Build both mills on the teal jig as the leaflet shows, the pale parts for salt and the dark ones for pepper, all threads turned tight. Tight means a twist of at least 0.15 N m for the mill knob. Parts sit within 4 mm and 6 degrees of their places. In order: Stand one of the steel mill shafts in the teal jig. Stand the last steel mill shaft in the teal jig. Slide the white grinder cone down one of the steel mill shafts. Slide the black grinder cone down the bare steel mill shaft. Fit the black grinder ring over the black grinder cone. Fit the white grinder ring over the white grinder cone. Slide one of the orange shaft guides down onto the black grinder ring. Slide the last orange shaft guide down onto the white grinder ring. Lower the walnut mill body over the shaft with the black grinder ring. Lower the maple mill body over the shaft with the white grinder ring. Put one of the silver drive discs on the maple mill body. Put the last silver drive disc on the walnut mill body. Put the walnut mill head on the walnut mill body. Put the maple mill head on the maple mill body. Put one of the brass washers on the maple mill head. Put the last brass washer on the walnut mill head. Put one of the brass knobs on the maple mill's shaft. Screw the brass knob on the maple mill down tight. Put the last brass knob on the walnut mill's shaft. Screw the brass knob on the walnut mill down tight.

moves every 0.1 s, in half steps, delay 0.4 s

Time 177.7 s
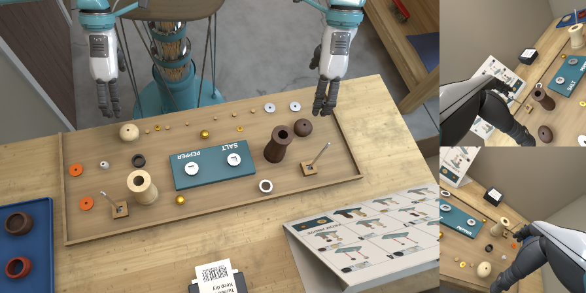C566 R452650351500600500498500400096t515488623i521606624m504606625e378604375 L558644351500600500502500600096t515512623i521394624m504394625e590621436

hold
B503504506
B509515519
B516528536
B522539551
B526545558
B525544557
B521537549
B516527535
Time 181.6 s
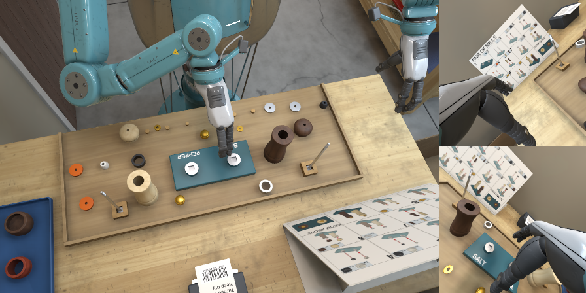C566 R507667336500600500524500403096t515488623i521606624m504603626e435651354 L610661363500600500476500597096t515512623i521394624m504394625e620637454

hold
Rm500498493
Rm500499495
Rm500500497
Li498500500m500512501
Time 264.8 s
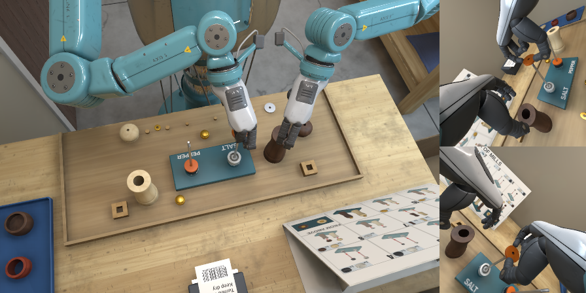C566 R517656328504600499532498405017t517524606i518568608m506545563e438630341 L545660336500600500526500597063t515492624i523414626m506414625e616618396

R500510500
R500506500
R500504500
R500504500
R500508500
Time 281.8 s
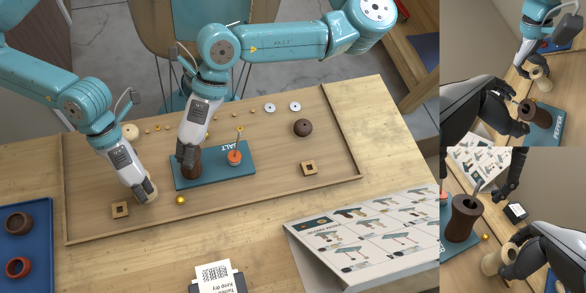C566 R463674307500600501550501414044t515515624i524574625m507574625e386624362 L496654323500600500532500595064t515493625i524414625m506414625e578610367

R506430501 L597504558502516500500
R512412503 L595514560502516500500
R523402506500498500500 L593524559502516500500
R531400507 L589532558500516498500
R542402512500500500500 L585540559500516498500
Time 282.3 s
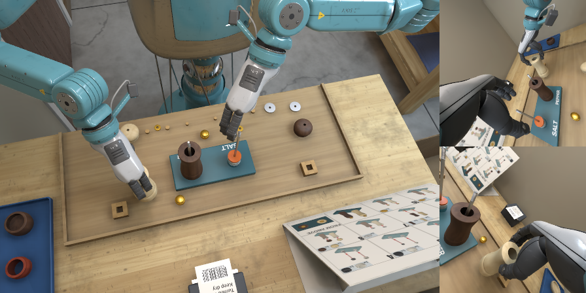C566 R463665307500600501550501414042t515517624i524574625m507574625e385620361 L521647336499600499545502589064t515493625i524414625m506414625e605608381

R552408514 L581550558500516500500
R564416515 L575560557502516500500
R572424517e573466445 L569568556502516500500
R579434521e580464449 L559578553500516500500
R587442523e591466454 L548586550500516500500
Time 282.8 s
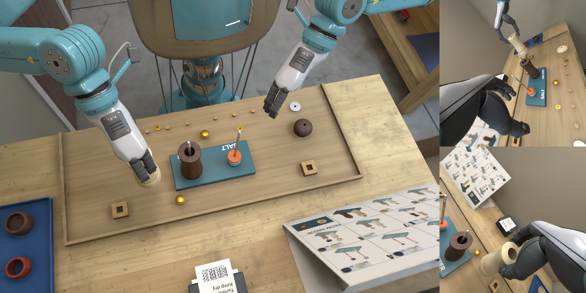C566 R471639309500600500551500414042t515517624i524574625m507573625e394613351 L544655352499600499558502581064t515493625i524414625m506414625e625611409

R593454524e596468461 L537592544500516500500
R597466525e596470469 L526596539500516500500
R599484526 L513588530500514500500
R595502525 L505570522500510500500
R570524519 L500540510500506500500
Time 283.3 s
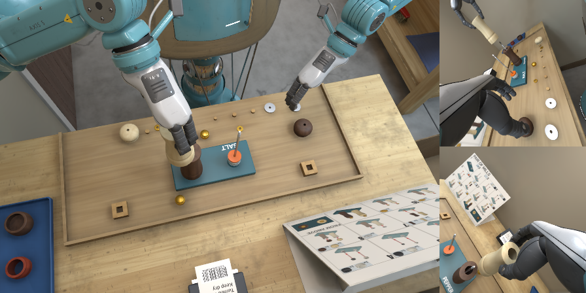C566 R492621315500600500551501414042t515517624i524574625m507573625e416605338 L560675366498600499570502572064t515493625i524414625m506414625e630612432

R542534512
R518526504
R504510501 L500498500
hold
hold
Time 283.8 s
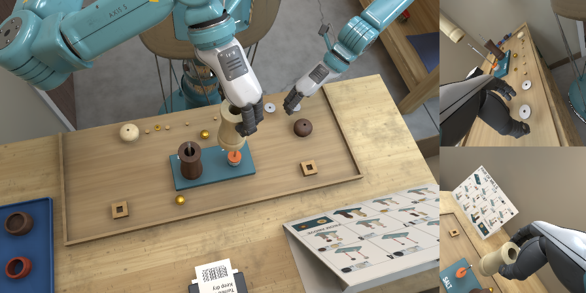C566 R514621320499600500551501414042t515517624i524574625m507573625e436603334 L563692372498600499576502565064t515493625i524414625m506414625e630616433

hold
Lt500502500i499497501m500505499
Lt500508501i497490501m499521490
Lt500514499i494485499m499535472
Rt502516498 Lt500516498i494486498m500535460
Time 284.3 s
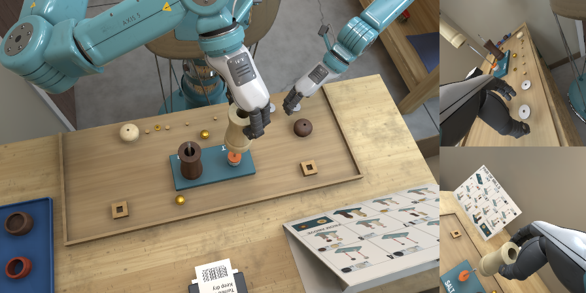C566 R515623321500600500551500414042t515517624i524574625m507573625e436604334 L563692372498600499576502565064t515493625i524414625m506414625e630616433

Li494490498m502521462
hold
Lm500501491
Lm500500496
Lm500500498
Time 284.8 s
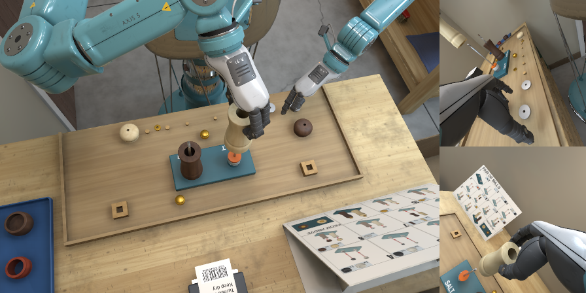C566 R515623321500600500551500414042t516517624i524574625m507573625e436604334 L563692372498600499576502565070t515510624i517395624m506455585e630616433

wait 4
R503502515 Lt500495502i500502501
R506506528 Lt500489501i500508501
R508512535 Lt500485501i500512501
R507516530e504492499 Li500512498
R504524519e494486499 Lt500493500i500511491
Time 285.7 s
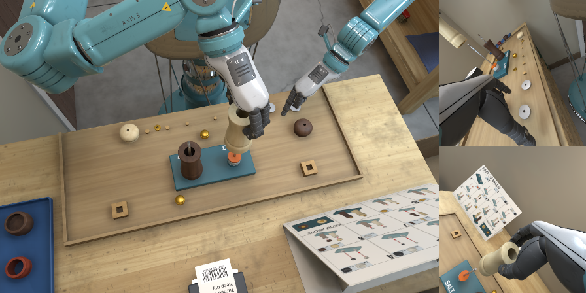C566 R515623321500600500551500414042t516517624i524574625m507573625e436604334 L563692372498600499576502565071t515512623i515396624m506457574e630616433

R500532508e490498500 Li500512484
R500548502502500500500 Lt500501497i501511485
R500560500 Lt500496493i500504492
R500570500 Lt501490486i501503497
R500576502 Lt500489484i500503499
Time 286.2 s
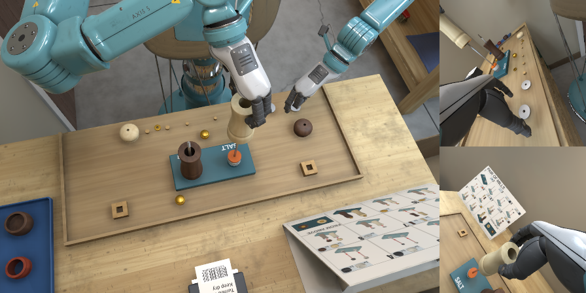C566 R517628328500600500551500414042t516517624i524574625m507573625e436604334 L563692372498600499576502565044t515495626i515415620m506457574e630616433

R500568500 Lt500491488
R498554500 Lt499500501i500503499
R500530500 Lt500501499i500501500
Lt500499499
Lt500497497i500503499m500500499
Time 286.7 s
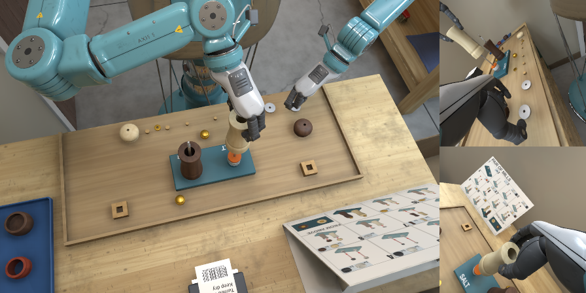C566 R517646328499600501551501414042t516517624i524574625m507573625e434614336 L563692372498600499576502565029t516485610i516424608m506457574e630616433

Rt500517497i500493499m499492497 Lt500500498i500499500m499500500
R500502500 Lt500502500i500499500m499500500
R500512500 Lt501499499m500500501
R500524500
R500532500
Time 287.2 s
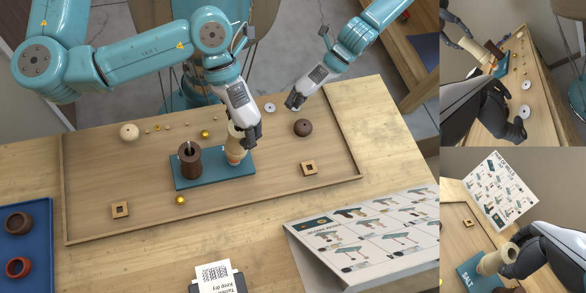C566 R517651328499600501551501414042t516517624i524574625m507573625e433617336 L563692372498600499576502565026t516483608i517427607m506457574e630616433

R500532502e495510503
R500524502
R500512500
R500508500
R500506500
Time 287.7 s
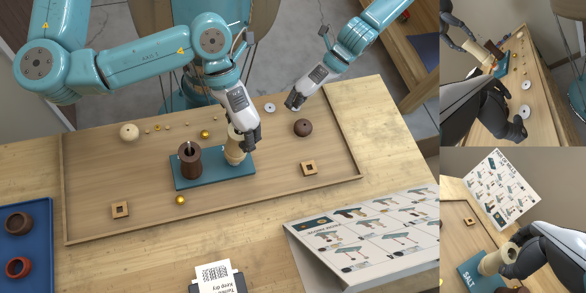C566 R517657328499600501551501414042t515517624i524574625m506573625e433620337 L563692372498600499576502565025t517482607i516426607m506457575e630616433

R500504500
R499504498
R499504498
R500504498
R500504500
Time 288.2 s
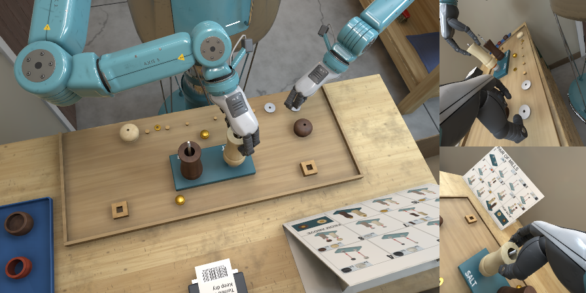C566 R517660328499600501551501414042t515517624i524574625m506573625e432621337 L563692372498600499576502565025t517482607i516426607m506457575e630616433

R500506502
hold
hold
hold
R500496500
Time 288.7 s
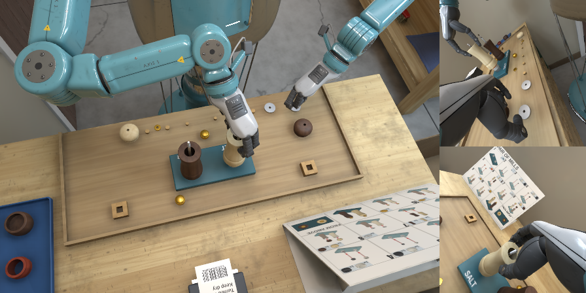C566 R517661328500600501551501414042t515517624i524574625m506573625e432621337 L563692372498600499576502565025t517482607i516426607m506457575e630616433

R500488500
R502474500
R502464500
R502460500t502516498i498492499
R502462500
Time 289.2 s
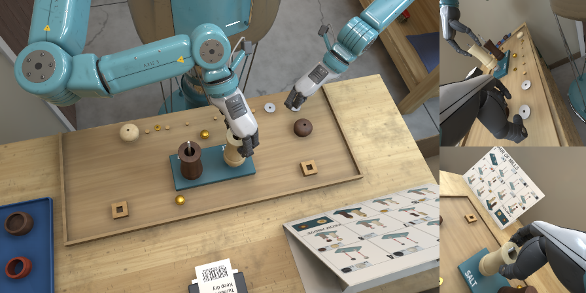C566 R517660328499600501551501414042t515517624i524574625m506573625e432621337 L563692372498600499576502565025t517482607i516426607m506457575e630616433

R500476500
hold
hold
hold
R501514502
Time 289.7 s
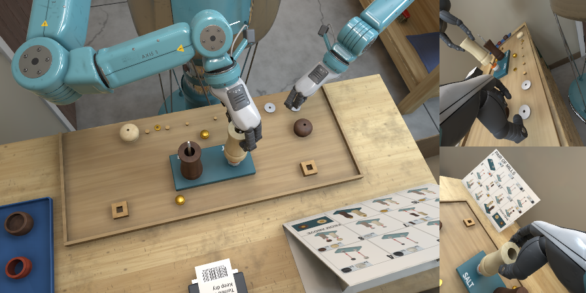C566 R517651328499600501551501414042t515517625i523574626m506573625e433617336 L563692372498600499576502565025t517482607i516426607m506457575e630616433

R501526502
R501532502
R500532502
R500524502
R502514500
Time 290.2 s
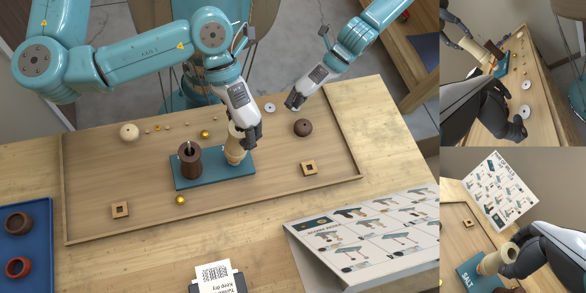C566 R517653328499600501551501414042t516517625i523574626m506573625e433618337 L563692372498600499576502565025t517482607i516426607m506457575e630616433

R502508500
R500506500
R500504500
R499504498
R500504498
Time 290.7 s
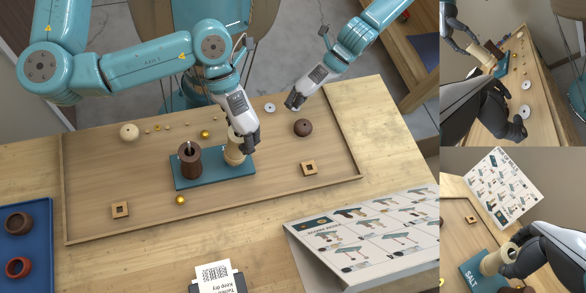C566 R517659329499600501551501414042t516517625i523574626m506573625e433621337 L563692372498600499576502565025t517482607i516426607m506457575e630616433

R500504498
R500504500
R500504500
hold
hold
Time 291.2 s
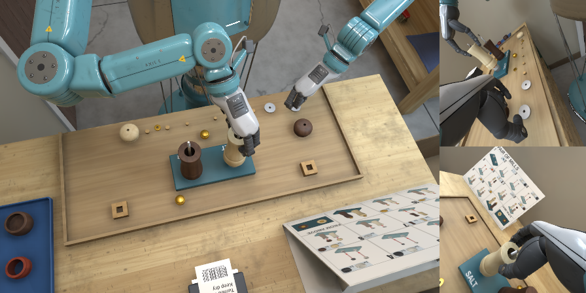C566 R517661328499600501551501414042t516517625i523574626m506573625e433622338 L563692372498600499576502565025t517482607i516426607m506457575e630616433

R500500500t500516497
hold
R500502500e498494500 L500504500
R500512500 L498526500
R500522500 L496548501500500498500
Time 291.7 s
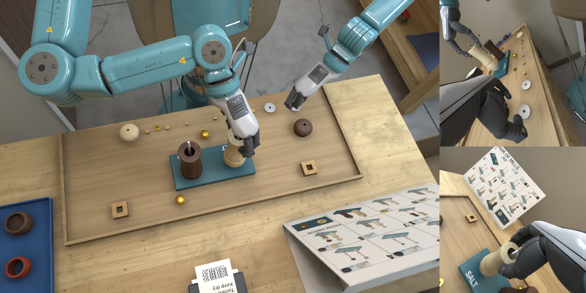C566 R517661328499600501551501414042t515517625i523574626m506573625e433622338 L563692372498600499576502565025t517482607i516426607m506457575e630616433

R500530502 L496550501
R500528500 L498538500
R500522500 L500522500e498506491
R498516500
hold
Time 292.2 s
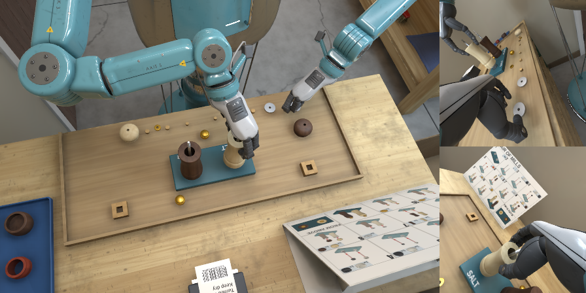C566 R517666328499600501551501414042t515517625i523574626m506573625e432624338 L562700372499600499576501565025t517482607i516426607m506457575e629620431

R500502500
Lt499500500
hold
Rt500512498i500494499m501494499 Lt500497500i500502500
Rt500504500i500498500m500498500 L500502500500498500500t500495500i500505500
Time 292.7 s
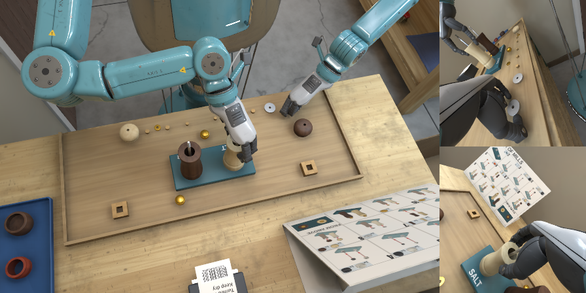C566 R517669328500600501551501414042t515517625i523574626m506573625e432626339 L562702372499600499576501565025t517481606i516426607m506457575e628620430

Rt500499500i500501500m500501500
Rt500499500i499502500 L500502500i500505500
Rt500499500i500502500m500502500 Li501504500
R500500500t500498500i500502500m500502500 L500502500500502500500i501504500
R500496500t500495500i500506500m500506500 Lt501497500i501504500
R500486500t501491500i500510500m500510500 Lt500499500i500501500m500500499
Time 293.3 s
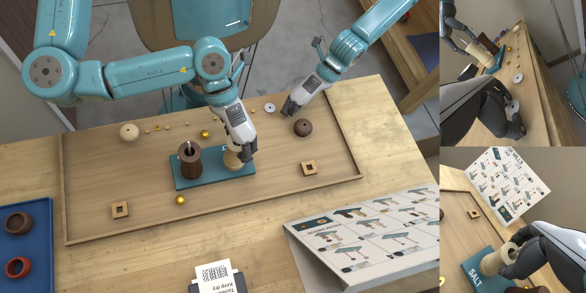C566 R517669328499600501551501414045t514515625i524575626m506575625e432626339 L562702372499600499576501565019t516477606i517430607m506457575e628621430

R500474498t501494500 L500504500t500497499i500502499m500500497
R501462494500498500500 Lt500496499i500503499
R498454489500496500500 Lt500497499m500500497
R487440476500492500500e482460490 Lt501496499i501505499m500500497
R471428466500490500500e465452492 L500502500m500500497
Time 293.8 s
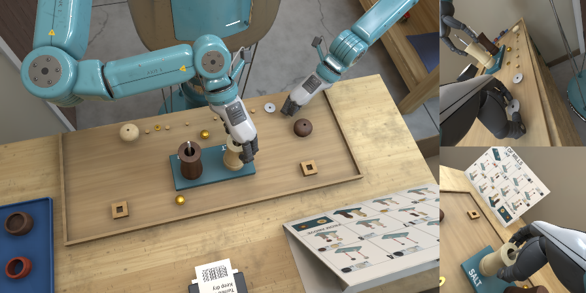C566 R517666328499600501551501414062t515508625i524585626m506584625e432624339 L562703372499600499576501565016t517476606i518433607m506457574e628621430

R448428467500488500500e438456500 L500492500
R426438472500486500500e420464510 L500480500m500500497
R411456479500486500500e402474522 L501470496
R400472487500486500500e395482535 L500464492500498500500t499497499i500506498m500500497
R396490496500486500500e392488548 L494458474500496500500
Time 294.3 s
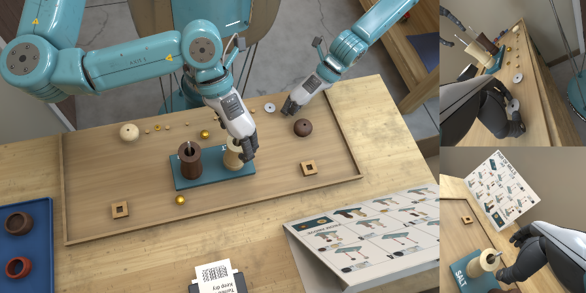C566 R511650322499600501557501418064t515507625i524586626m506586625e425615337 L562702372499600499576501565015t517475606i518433608m506456569e628620430

R396504506500486500500 L486450456500494500500m500500497
R398520515500486500500 L475442441500492500500
R402532522502486500500 L464438434500490500500
R409544530502488500500 L454436434500488500500t500496498m500499499
R415552535500488500500 L448438434500488500500
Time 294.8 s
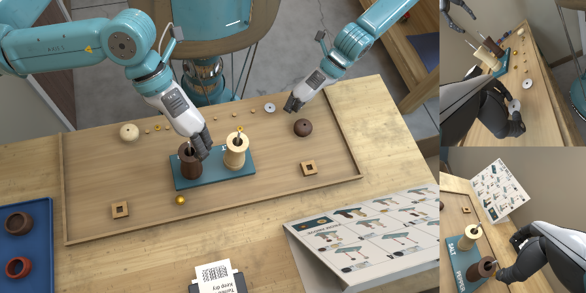C566 R485644320500600500567500426064t515507625i524586626m506586625e397610348 L561692366499600499574501567015t517475607i517433608m506456565e629617428

R424560542500486500500 L444440435500488500500
R433568548500486500500 L443440437500490500500e466494418
R444574553500486500500 L441442439498490500500e462488419
R452576554500486500500 L438444440498488500500
R460578556500486500500 L436444440498488501500
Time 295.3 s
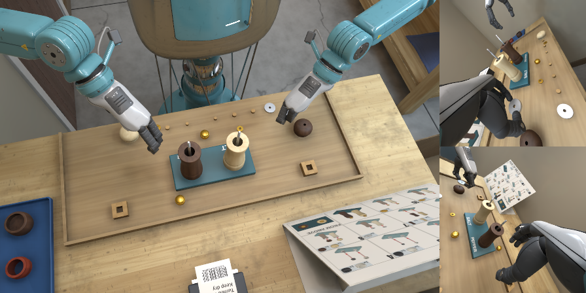C566 R462656328500600500576500435064t515507625i524586626m506586625e375608370 L549675349499600499567501574015t517475607i517433608m506456563e623619410

R468580558500486500500 L434444441500490502500
R478570550502488500500 L433446443500490500500
R486554540502492500500 L432450447500490500500
R493530521 L440462459498490500500
R498510508 L453476474498492500500
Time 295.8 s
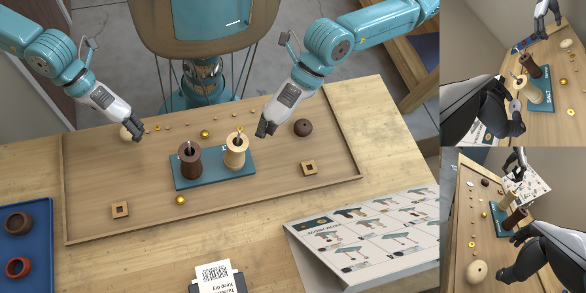C566 R449676343500600499584499446064t515507625i524586626m506586625e368603385 L532660333499600499559502580015t517475607i517433608m506455563e611615389

L474488488e476488480
hold
L500500500
hold
L500500502
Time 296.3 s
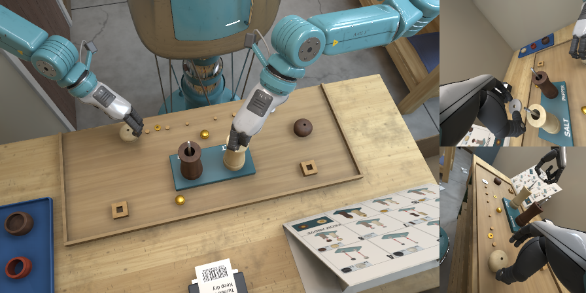C566 R447684349500600500586500449064t515507625i524586626m506586625e367603387 L518651324500600499553501585015t517475607i517433608m506455563e597611376

L498504508503500497500
L499508514506500493500
L498508516506500491500t498496498
L498508516506500491500
L497506512504500493500
L498504508503500495500
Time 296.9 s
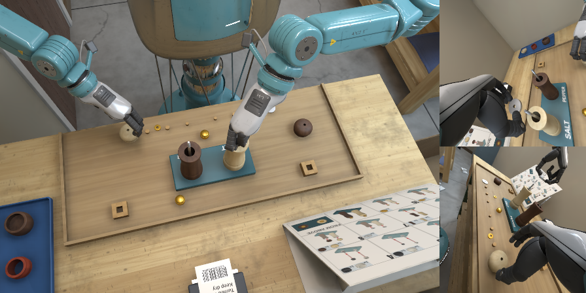C566 R448684348500600500586500449064t515507625i524586626m506586625e367603387 L518652325501600500553500585015t517475607i517433608m506455563e597611376

L499502504
L500502502
L500502500
L500504498
L501506496
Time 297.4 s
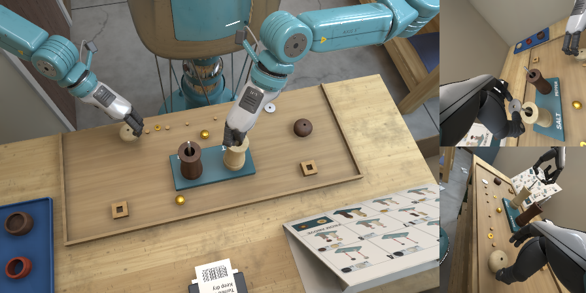C566 R448684348500600500586500449064t515507625i524586626m506586625e367604387 L518653328507600504553493584015t516475607i517433608m506455563e595610374

L499506496
L499506498
L500506502
hold
hold
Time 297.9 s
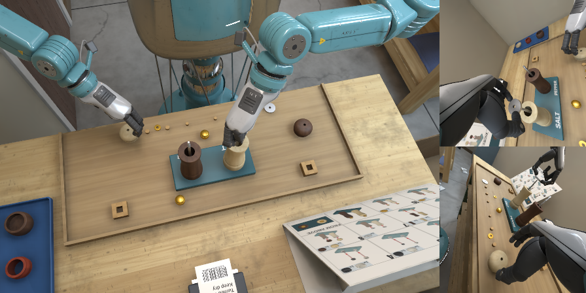C566 R448684348500600500586500449064t515507625i524586626m506586625e367604387 L518654328507600504553493584015t516475607i517433608m506455563e595610374

hold
L500510500
L500518500
L500518500
L500514498
hold
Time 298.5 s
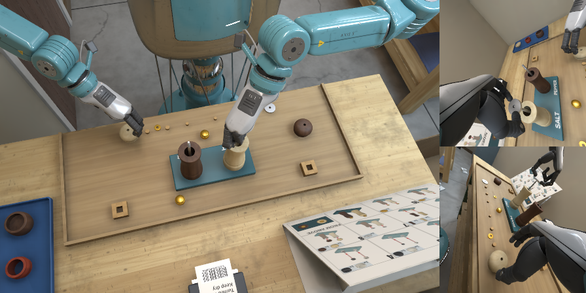C566 R448684348500600500586500449064t515507625i524586626m506586625e367603387 L518655328507600504553493584015t516475607i517433608m506455563e595611375

L500506500
hold
L500506500
L500508500
L500512500
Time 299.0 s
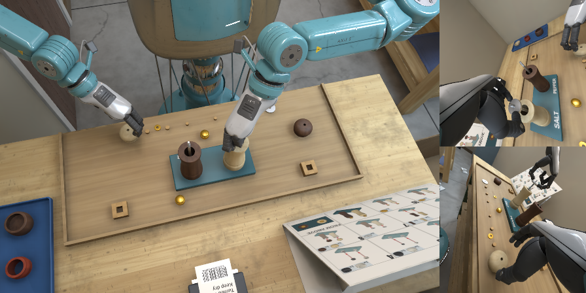C566 R448684348500600500586500449064t515507625i524586626m506586625e367603387 L518659328507600504553493584015t516475607i517433608m506455563e595613375

L500524500
L500534500
L500532502
L500520500
L500510500
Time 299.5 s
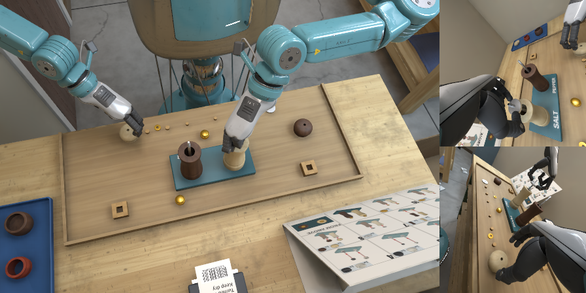C566 R448684348500600500586500449064t515507625i524586626m506586625e367603387 L518661328507600504553493584015t516475607i517433608m506455563e594615375

hold
hold
L500500500500502500500t500498499i500503499
Lt500500501i500501500
Lt500501500i500499500
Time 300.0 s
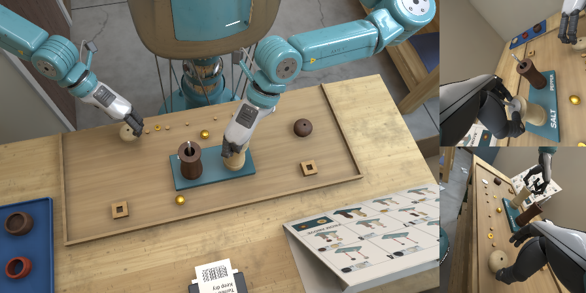C566 R448684348500600500586500449064t515507625i524586626m506586625e367603387 L518667328507600504553493584015t516475607i517433608m506455563e594618376

L500498500t500502500i500498500
L500486500500498500500t500503500i500497500
L500472498t499504500i499495500m500500502
L507468496t500505500i499494500m500501506
L520472494501500502500m500502507e517480506
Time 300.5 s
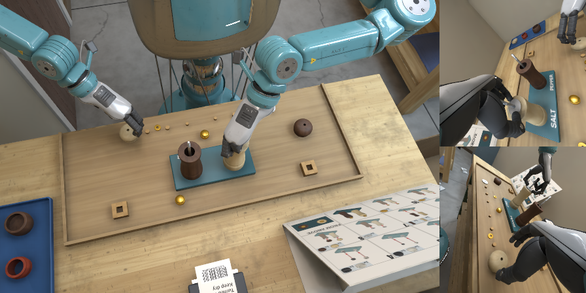C566 R448684348500600500586500449064t515507625i524586626m506586625e367604387 L518667328507600504554493584017t516476607i517432608m506455563e594618376

L546486507502500507500t501502499m500501507e543486527
L570500527502500509500m500500505
L583516551502500511500m500499504
L581530567503500513500
L573542575503500513500
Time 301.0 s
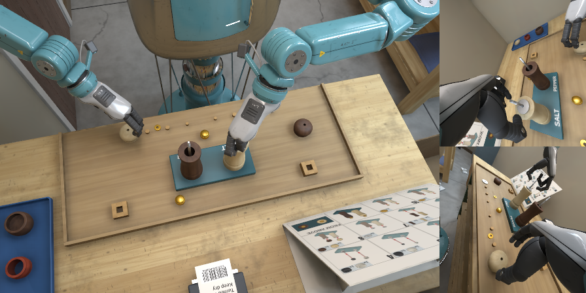C566 R447684348500600500586500449064t515507625i524586626m506586625e367603387 L522661328505600505553493584025t516481607i516425608m506457570e599614378

L561552578504500511500
L551560580504500511500
L538566581503500513500
L526574580503500513500
L515576576504500511500
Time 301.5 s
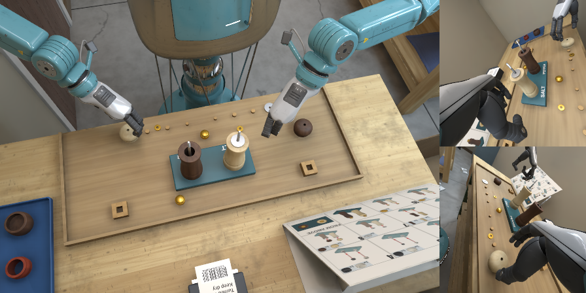C566 R448684348500600500586500449064t515507625i524586626m506586625e367603387 L542669345494600507554497584025t516481606i516425608m506456574e619618401

L504568563504500509500
L497556549504500509500
L498532526
L500512508
hold
